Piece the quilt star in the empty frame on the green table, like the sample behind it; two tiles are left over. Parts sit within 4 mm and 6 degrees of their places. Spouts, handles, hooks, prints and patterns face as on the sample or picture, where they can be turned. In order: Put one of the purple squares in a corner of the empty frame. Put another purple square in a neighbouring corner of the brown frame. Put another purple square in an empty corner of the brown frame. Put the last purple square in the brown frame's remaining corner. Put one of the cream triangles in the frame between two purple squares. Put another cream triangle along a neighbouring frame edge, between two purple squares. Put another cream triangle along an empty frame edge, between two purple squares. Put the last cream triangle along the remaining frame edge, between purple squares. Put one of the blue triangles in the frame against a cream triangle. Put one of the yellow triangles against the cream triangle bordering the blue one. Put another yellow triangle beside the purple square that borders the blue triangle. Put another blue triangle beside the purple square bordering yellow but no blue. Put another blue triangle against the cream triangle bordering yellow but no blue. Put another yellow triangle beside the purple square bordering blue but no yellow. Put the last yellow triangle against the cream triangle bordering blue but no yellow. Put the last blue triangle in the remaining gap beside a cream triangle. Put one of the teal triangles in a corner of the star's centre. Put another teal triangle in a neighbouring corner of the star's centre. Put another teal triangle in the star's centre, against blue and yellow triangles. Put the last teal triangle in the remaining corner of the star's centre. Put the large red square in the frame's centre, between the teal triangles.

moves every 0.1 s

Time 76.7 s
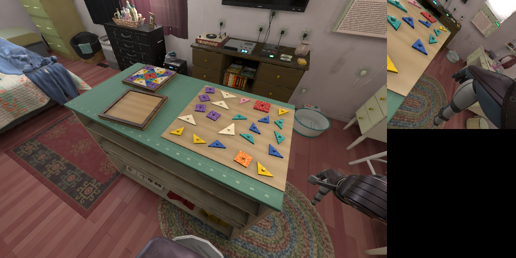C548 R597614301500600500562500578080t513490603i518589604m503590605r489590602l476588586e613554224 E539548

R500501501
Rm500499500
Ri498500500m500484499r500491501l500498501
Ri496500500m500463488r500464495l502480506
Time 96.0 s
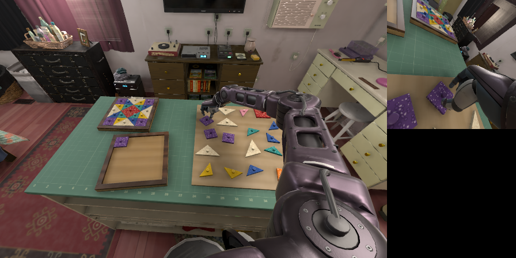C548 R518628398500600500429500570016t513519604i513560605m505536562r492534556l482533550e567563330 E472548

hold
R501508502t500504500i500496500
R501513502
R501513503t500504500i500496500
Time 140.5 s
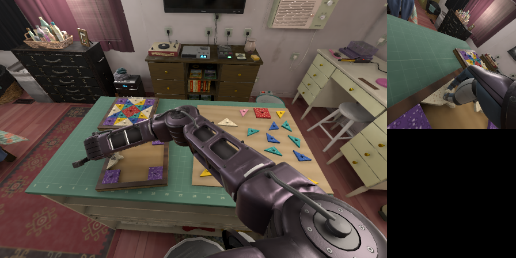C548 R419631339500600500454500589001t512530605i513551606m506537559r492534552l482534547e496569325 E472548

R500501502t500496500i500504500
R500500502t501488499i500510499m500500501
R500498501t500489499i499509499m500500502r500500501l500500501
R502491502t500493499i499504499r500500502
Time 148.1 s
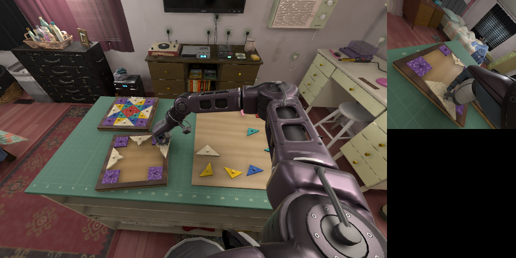C548 R470620347500600500402500480000t513532604i514549606m506537559r492534553l482534547e554558335 E472548

R476512486500486500500
R485512492500491501500e482505503
R493511497
R498507500
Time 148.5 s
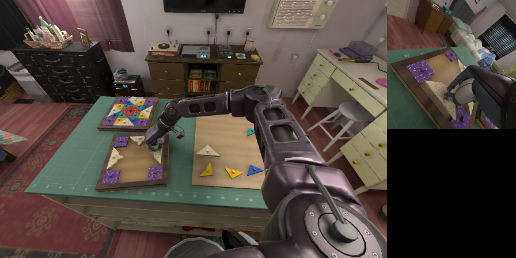C548 R464624343500600500405500470000t513532604i514549606m506537559r492534553l482534547e547561336 E472548

R500505501
hold
hold
hold
R497503503500506500500
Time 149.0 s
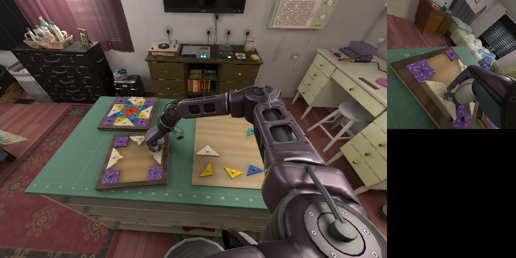C548 R464625343499600500405500470000t513532604i514549606m506537559r492534553l482534547e547562336 E472548

R493506504500511500500
R493507503500513500500
R495507503500511500500
R499508502500506500500
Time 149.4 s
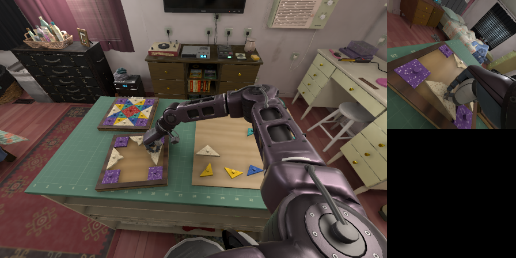C548 R461627344500600501401500486000t513532604i514549606m506537559r492534553l482534547e545561337 E472548

R501509502500501500500
R505508501500494500500
R507505501500489500500
R509503501500486500500
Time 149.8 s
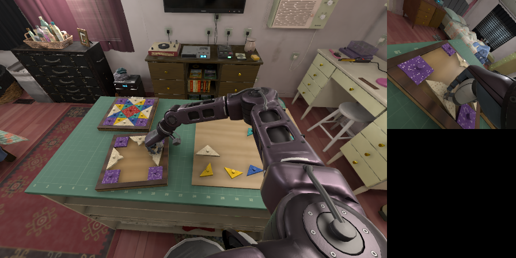C548 R463629344500600501402500480000t513532604i514549606m506537559r492534553l482534547e546563336 E472548

R509502500499486500500
R506503501499490500500
R502505501
hold
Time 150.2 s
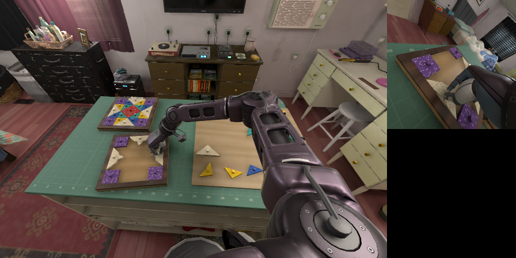C548 R465630344500600500406500466000t513533604i514549606m506537559r492534553l482534547e546566336 E472548

hold
hold
R501502502t500501500i500498499
Rt500499500i500499500
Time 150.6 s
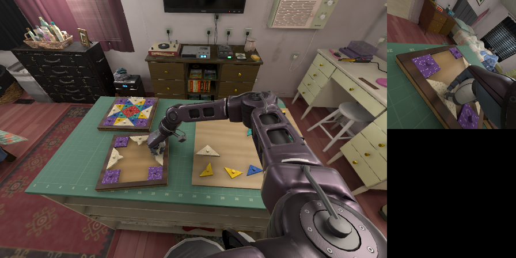C548 R465630344500600500406500466000t513533604i514549606m506537559r492534553l482534547e546566336 E472548

R501501502t500498500i500502500
Rt500496500i500504500
Rt500489500i500509499m500500501r500500501l500500501
R501498501t500489500i499511499m500500502r500500502
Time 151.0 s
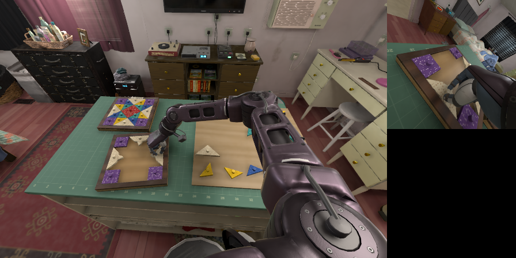C548 R465630344500600500406500466005t513527604i513554606m506537559r492534553l482534548e546566336 E472548

R502491501i499507499l500499502
R506484502i500502500m499500502l500500501
R520481504500502500500i500499500r500500501e521482499
R535482505500504500500t500499500l501500501e534482495
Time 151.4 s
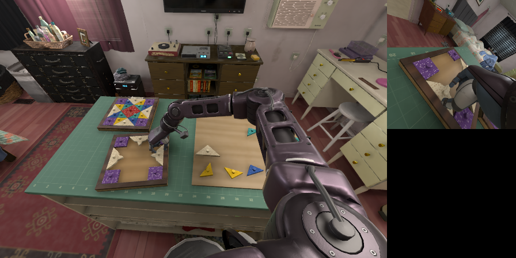C548 R469624344500600500406500467016t513520604i513561605m505537562r492534555l482533549e551561336 E472548

R548487506500504500500i500499500
R554493507500504500500
R557498507499505499500
R557501507499505499500
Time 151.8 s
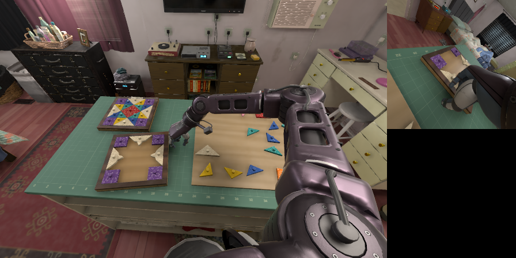C548 R490620346500600501403500474017t513519604i513560605m505537562r492534555l482533550e569558330 E472548

R556506507499505499500
R554510507500504500500
R544514506500503500500
R532517505500503500500
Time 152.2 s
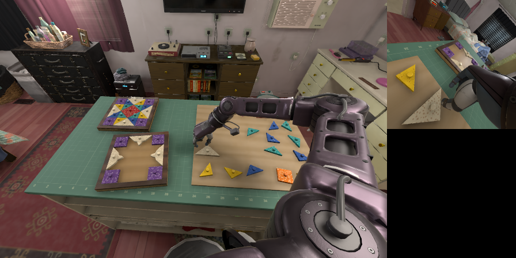C548 R511623348500600501402500480017t513519604i513560605m505537562r492534555l482533550e584558320 E472548

R518516504
R508513503
R502508502
R500505502
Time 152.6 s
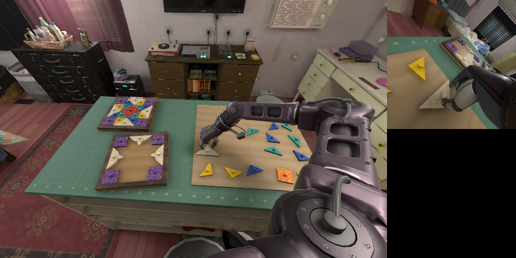C548 R516628349500600500402500481017t513519604i513560605m505537562r492534555l482533550e586559318 E472548

hold
hold
hold
R501507501499500500500t500504500i500495500e499499501
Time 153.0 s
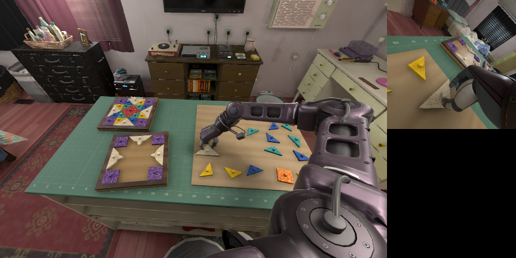C548 R516628349500600500402500481016t513519604i513560605m505537562r492534555l482533550e585559319 E472548

R501513501e498499502
R501513501t500504500i500495500e499500501
R501509502t500504500i500495500e500501500
Ri500495500e501500499
